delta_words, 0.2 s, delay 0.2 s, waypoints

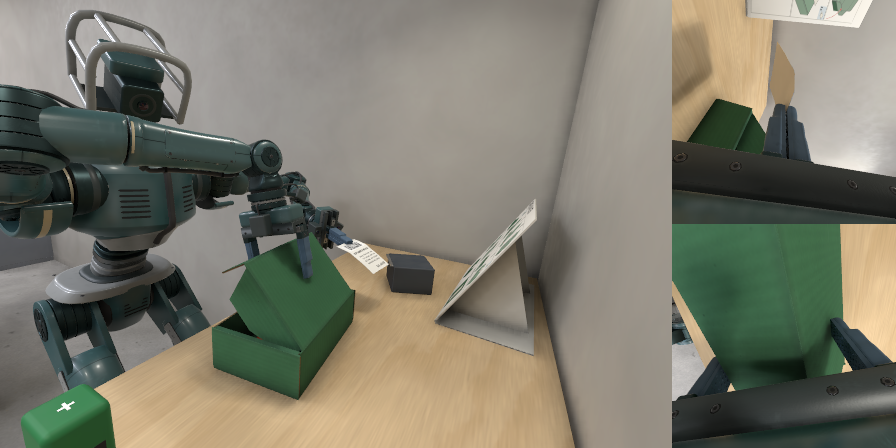R -89 221 543, 22 97 -8, 90 -23 -36, 98. L 39 217 747, 61 17 -77, 11 -99 -13, 0. Base. Camera 360, 1 22 97, 100 -6 0

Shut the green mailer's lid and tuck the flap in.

R left 2 tipleft 2 open 6 L right 0 tipaway 0 open 1 B500500500
